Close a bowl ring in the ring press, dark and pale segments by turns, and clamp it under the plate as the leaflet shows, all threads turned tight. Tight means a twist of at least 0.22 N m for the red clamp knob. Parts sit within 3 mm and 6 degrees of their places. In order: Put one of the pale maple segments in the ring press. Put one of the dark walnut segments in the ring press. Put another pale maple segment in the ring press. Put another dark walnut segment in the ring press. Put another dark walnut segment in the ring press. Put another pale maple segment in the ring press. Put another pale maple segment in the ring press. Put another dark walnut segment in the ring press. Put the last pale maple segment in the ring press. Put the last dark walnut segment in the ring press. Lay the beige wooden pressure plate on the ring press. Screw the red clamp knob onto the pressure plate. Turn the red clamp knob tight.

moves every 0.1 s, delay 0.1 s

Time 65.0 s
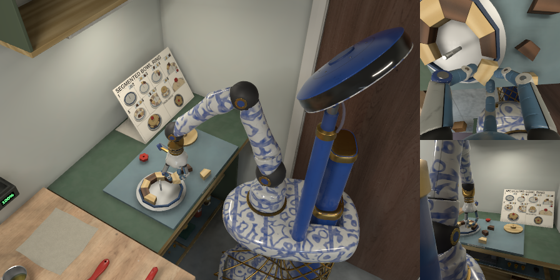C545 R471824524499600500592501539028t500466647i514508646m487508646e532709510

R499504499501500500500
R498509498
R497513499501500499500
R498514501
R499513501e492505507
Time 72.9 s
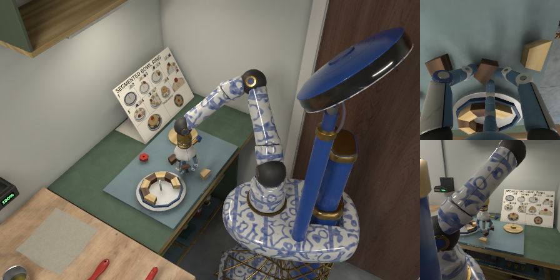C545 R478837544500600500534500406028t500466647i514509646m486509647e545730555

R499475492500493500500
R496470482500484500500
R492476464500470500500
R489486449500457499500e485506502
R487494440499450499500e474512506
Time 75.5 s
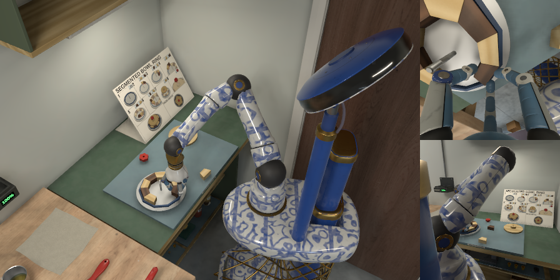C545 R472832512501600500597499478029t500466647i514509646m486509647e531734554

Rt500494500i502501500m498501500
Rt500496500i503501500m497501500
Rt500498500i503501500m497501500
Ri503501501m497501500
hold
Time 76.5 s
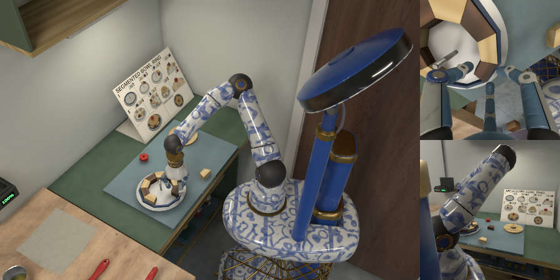C545 R472829512501600500597499477042t500458647i519511647m481511647e532733554

R522493519500508500500
R531497528500513500500e540492506
R539500534500516500500
R542500537500517500500
R540501536500516500500
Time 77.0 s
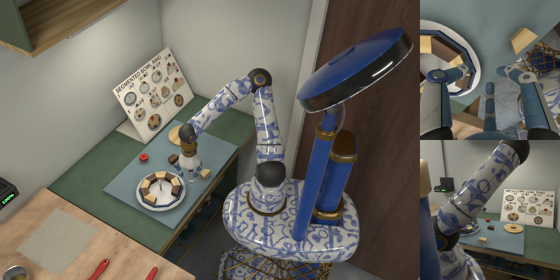C545 R487827525500600500591500458042t500458647i519511647m481511647e550728555

R536502532500514499500
R526504524501511499500
R516505515501507500500
R508504507
hold
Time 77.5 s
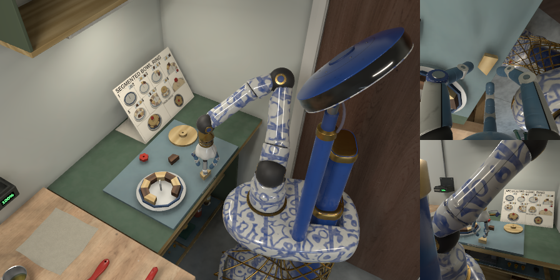C545 R501828538499600500581500441042t500458647i519511647m481511647e570727554

R500500500
hold
hold
hold
R500507499500501500500
R499514499500502500500
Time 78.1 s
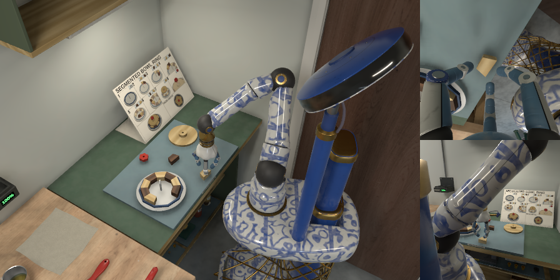C545 R501829538500600500581500441042t500458647i519511647m481511647e571727554

R499518499
R500517499500501500500
R501512499
R500507500
R500503500
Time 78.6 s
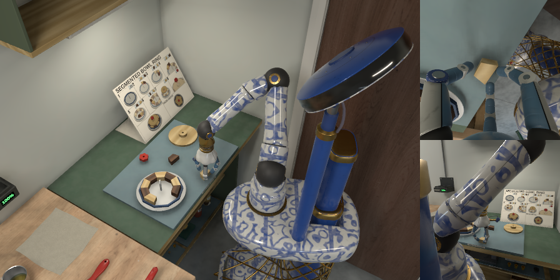C545 R501836538500600500579500439042t500458647i519511647m481511647e566728556

R500501500
hold
hold
Rt500506500i497498500m502498501
Ri496498499m503498500
Rt500506500i496498499m504498499
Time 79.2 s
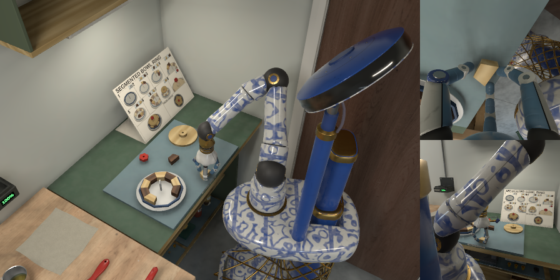C545 R501837538500600500579500439038t500461647i518511647m481511647e565728556

Ri496497498m505497498
Rt500502500i496497499
Rt500503500m504498499
Rt500504499i496498499m504497499
Rt500505498i496497498
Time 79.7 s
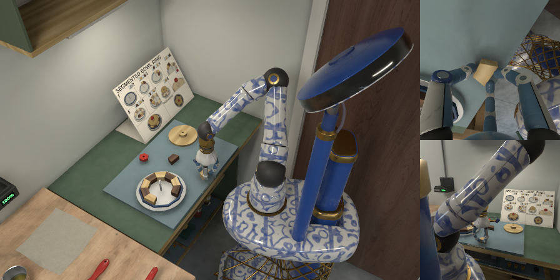C545 R501837538500600500579500439029t500465647i514508646m487508646e565728556

hold
Rt500505498i499497499m501498499
Rt500506498m500498499
Ri501498500
R499499499
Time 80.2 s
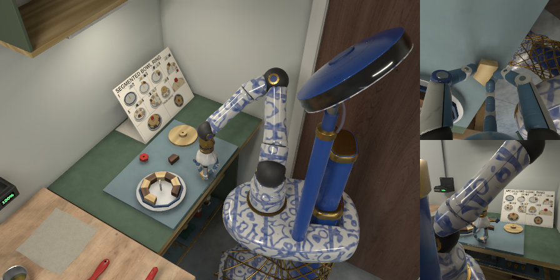C545 R501837538500600500579500439027t500466646i512508645m487508646e565728556

R494493494500501500500
R486485486500502500500
R473474473500505500500
R461467461499506500500
R452472452499508500500
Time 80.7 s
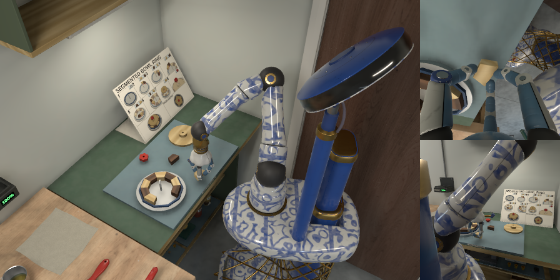C545 R493829530500600500576501435027t500466646i513508646m487509645e560725553

R449482448499508501500
R450492449499508501500e443502484
R455498455498508501500
R466504467498506501500
R479506479499503501500
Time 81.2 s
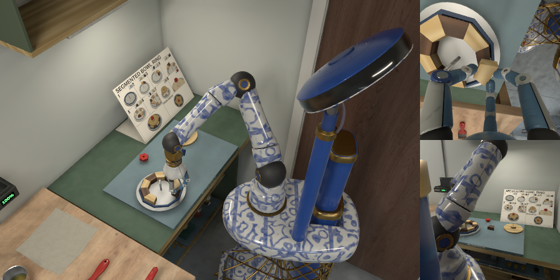C545 R468823505499600499567499425027t500466646i513508646m487509645e533724544

R491504490
R497502497500501501500
hold
hold
R500504501500500499500
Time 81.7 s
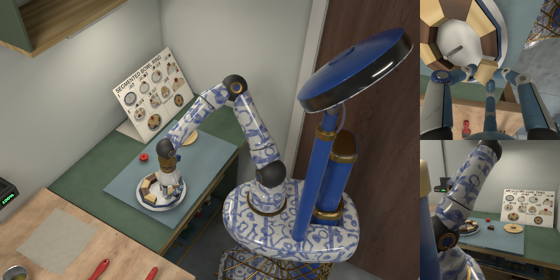C545 R465825501499600499565500424027t500466646i513508646m487509645e526725542

R500509501501501497500
R499513502
R500515501
R501513501
R501511500
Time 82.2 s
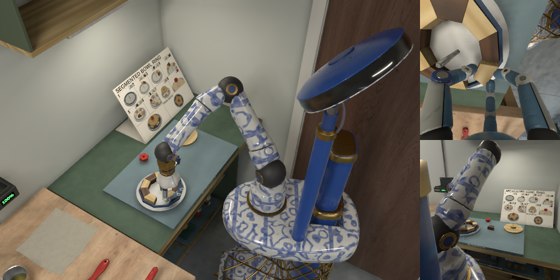C545 R465830502501600499564499423027t500466646i513508646m487509645e523728542

R501507500500499500500
R503503499
R503501500500499500500
hold
R500500500
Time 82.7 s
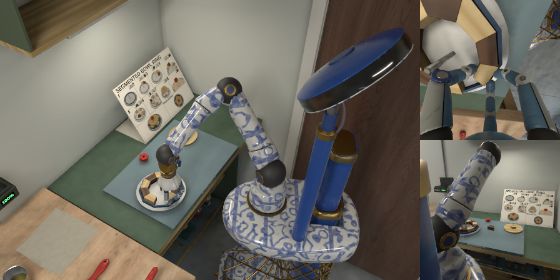C545 R466833502501600500565499424027t500466646i513508646m487509645e522729542

hold
Rt500494500i502501500m498501500
hold
Rt500494501
Rt500496500i502501499m498501499
Rt500498500i503501500m497501500
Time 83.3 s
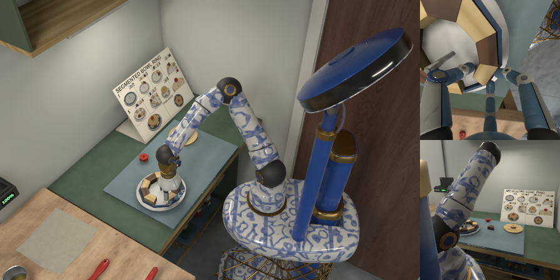C545 R466833502502600500565499424034t500460646i514509646m486509645e522729542

Ri504502501m496502501
Ri504502502m496502502
Ri503501501m497501501
hold
hold
R500493500
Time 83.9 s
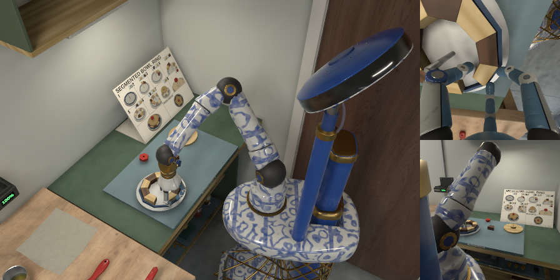C545 R466833502502600500565499424041t500459646i519511646m481511646e522729542

R500486501
R500478502
R500475506500499500500
R500481520500498500500
R499491536500497500500e517504516
